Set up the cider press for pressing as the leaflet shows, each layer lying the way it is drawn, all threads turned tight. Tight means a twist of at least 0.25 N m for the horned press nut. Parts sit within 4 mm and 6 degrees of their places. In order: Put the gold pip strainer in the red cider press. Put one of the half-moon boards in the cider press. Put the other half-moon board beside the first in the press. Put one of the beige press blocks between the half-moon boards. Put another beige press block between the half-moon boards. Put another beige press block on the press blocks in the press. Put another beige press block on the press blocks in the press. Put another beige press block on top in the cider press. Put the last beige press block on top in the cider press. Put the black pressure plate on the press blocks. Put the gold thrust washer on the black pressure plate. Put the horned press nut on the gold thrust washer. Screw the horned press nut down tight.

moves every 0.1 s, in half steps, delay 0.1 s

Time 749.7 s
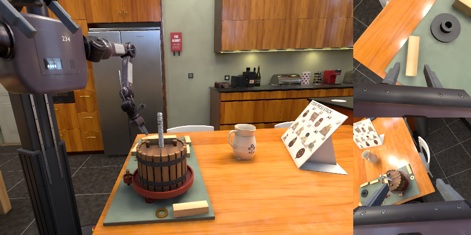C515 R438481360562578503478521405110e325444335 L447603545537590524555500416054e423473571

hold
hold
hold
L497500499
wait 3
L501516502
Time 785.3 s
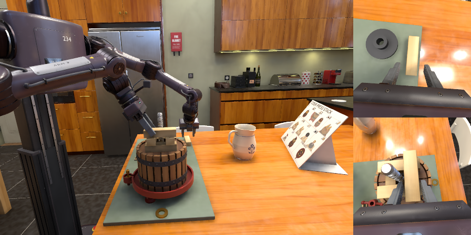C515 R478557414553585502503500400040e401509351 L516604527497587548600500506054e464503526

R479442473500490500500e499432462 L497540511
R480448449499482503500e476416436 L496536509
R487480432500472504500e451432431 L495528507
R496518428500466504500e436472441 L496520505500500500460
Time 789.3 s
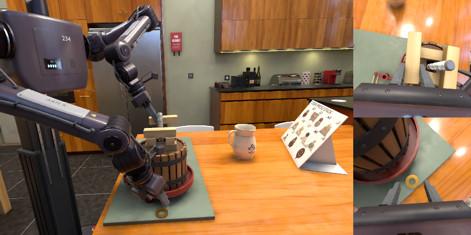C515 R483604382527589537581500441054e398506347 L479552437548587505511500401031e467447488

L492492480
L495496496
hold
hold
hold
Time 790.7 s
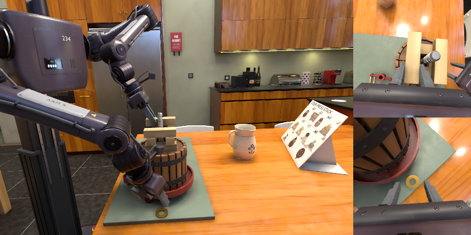C515 R483604382527589536581500441054e398506347 L478553432549587502504500400031e466447484

L496524497499500498510
L497512499499502498509
hold
hold
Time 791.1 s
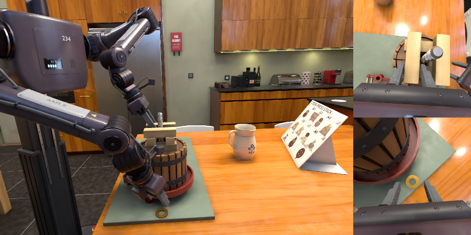C515 R483604382527589537581500441054e398506347 L478557431549587501503500400041e467450481

hold
L499500503
hold
hold
hold
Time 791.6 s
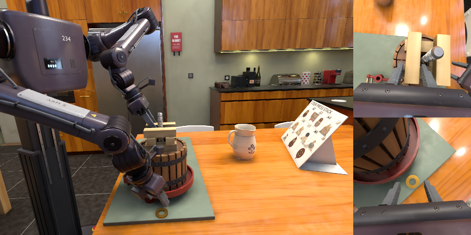C515 R483604382527589537581500441054e398506347 L478558431549587501503500400040e467450481

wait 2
L490476503
L483452507500498500526
L482442530
L484448560500496500500e488454556
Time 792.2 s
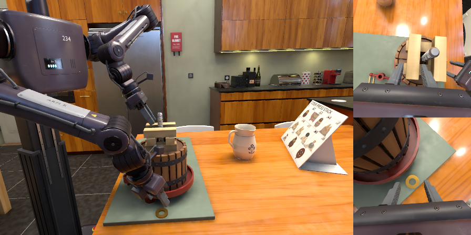C515 R483604382527589537581500441054e398506347 L476551432549587502504500400040e466447483

L494480584499492503500e492466567
L503514597501492502500e506500571
L509536599501492502500e512522570
L511546596501492502500e510526571
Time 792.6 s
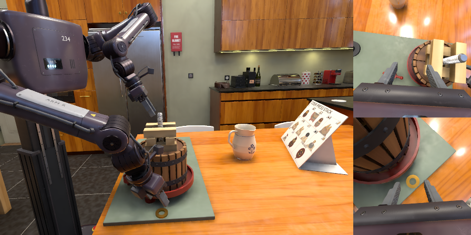C515 R483604382527589536581500441054e398506347 L475549451548587504509500400066e466441497

L511550591500492500500e509540579
L508550588500492500500e508560593
L508550588500492500500e498580614
L509552590500492500500e481592625
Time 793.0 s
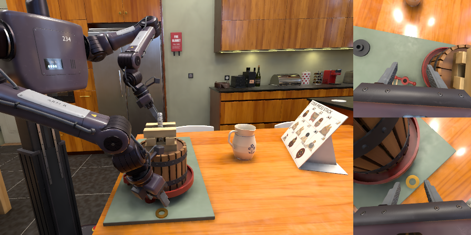C515 R483604382527589536581500441054e398506347 L479560470547588507515500401066e468450516

L509554590500492500500e460590627
L509554590500490500500e434582624
L509552588500490500500e419572614
L508550586500490500500e410556596
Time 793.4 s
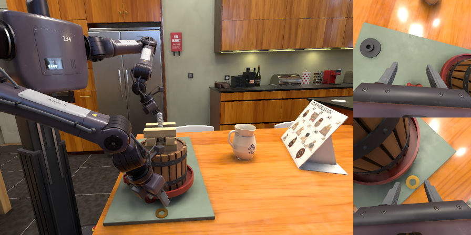C515 R484604383527589536581500441054e398506347 L481573490546588510522500402066e459470544

L508550588500490500500e406540580
L508552588500490500500e417524561
L508550586498490501500
L508550586498488501500
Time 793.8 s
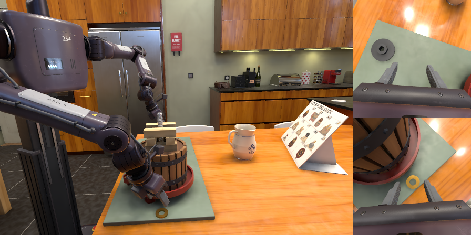C515 R483604383527589536581500441054e398506347 L484585511544588514530501405066e439479563

L508550586498488501500
L507550587498490501500
L508548584500490500500
L505544579500490500500
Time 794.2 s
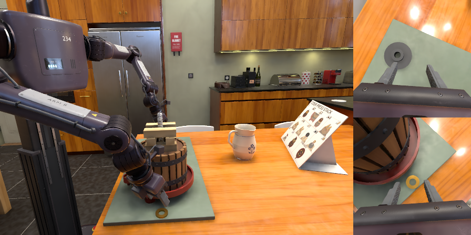C515 R484604383527589536581500441054e399506347 L486596530542589518538500408066e431479568

L503534557500492500500
L501522538500494500500
L498510519500496500500
hold
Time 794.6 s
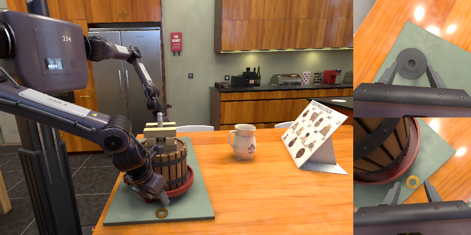C515 R484604383527589536581500441054e399506347 L488603542541589520543500410066e431479567

hold
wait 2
L498498496
hold
L498496496
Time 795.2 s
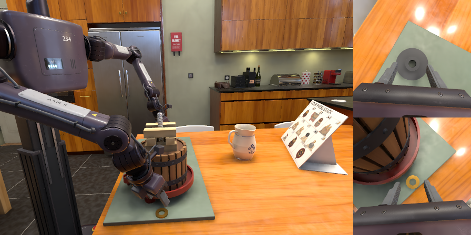C515 R483604383527589536581500441054e399506347 L488604542541589520544500410066e431479567

hold
hold
hold
L503516501
L506534503
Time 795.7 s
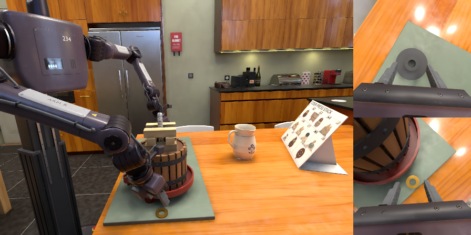C515 R483604383527589536581500441054e399506347 L488603542541589520544500410066e431479567

L509540504499502498500
L509536504e528520481
L504530503e519522485
L501520502e514518488
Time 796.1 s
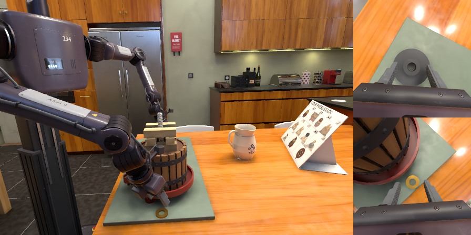C515 R484604383527589536581500441054e399506347 L490612543541589519543499410066e438483563

L500508500
L499502498
hold
L498498501500500500460
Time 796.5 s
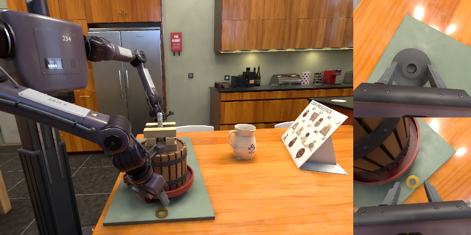C515 R483604383527589536581500441054e399506347 L491615543541589519543499410066e440485562

L497496499500500500460
L497496499500500500460
hold
hold
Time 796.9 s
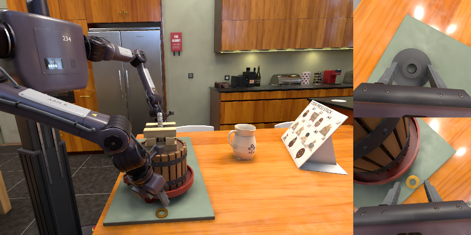C515 R483604383527589536581500441054e399506347 L490615543541589519543499410064e440485562

L498498501502500499460
L497498499502500499460
L497498499500500500490
L497494499500500500490
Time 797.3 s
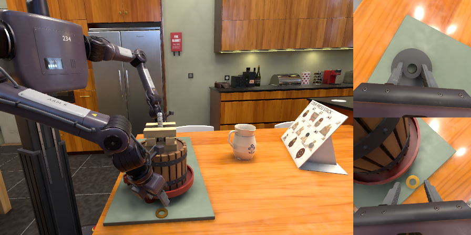C515 R483604383527589536581500441054e399506347 L490615543541589519543500410041e440485562

L497474499500500500490
L499446498
L497418486
L496402471
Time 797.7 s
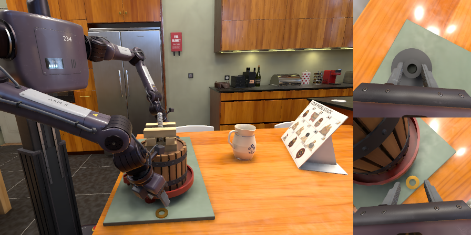C515 R484604383527589536581500441054e398506347 L491608543541589519543500410041e436482565

L498408445
L500420426
L500428414502502499500
L499432411500506500500
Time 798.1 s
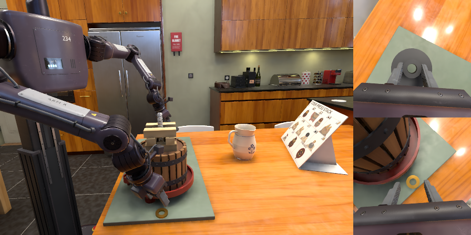C515 R483604383527589536581500441054e398506347 L490589530541589519543500410041e430477568

L496432410499510498500
L494432411499514498500
L494432411500516500500
L493432409500518500500
